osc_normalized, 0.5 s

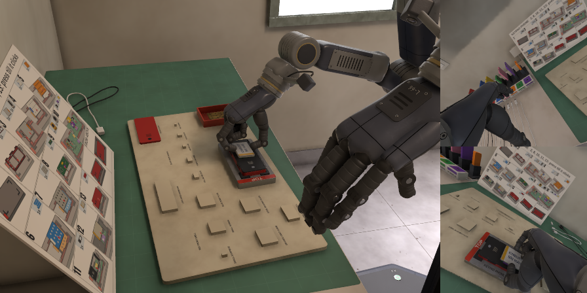R 463 -161 836, 7 15 -99, 100 -1 7, 17, tips 17 24 107, 18 68 108, 6 45 65, -10 41 58, -22 41 52. L 477 260 1049, 0 0 -100, -100 0 0, 96, tips 15 12 123, 21 -106 124, 4 -106 125, -13 -107 122, -28 -104 102. Base. Camera 720 571 1350, -23 -81 -54, -96 27 0

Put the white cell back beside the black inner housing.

[-0.015, -0.013, -0.016, -0.071, 0.084, 0.000, 0.96, 0.000, 0.000, 0.000, 0.000, 0.000, 0.000, 0.000, 0.000, 0.000, 0.000, 0.000, 0.000, 0.000, 0.000, 0.000, 0.000, 0.000, 0.000, 0.000, 0.000, 0.000, -1.00, 0.000, 0.000, 0.000, 0.000, 0.000, 0.000, 0.000, 0.000, 0.000, 0.000, 0.000, 0.000, 0.000, 0.000, 0.000, 0.000, 0.000, 0.000]
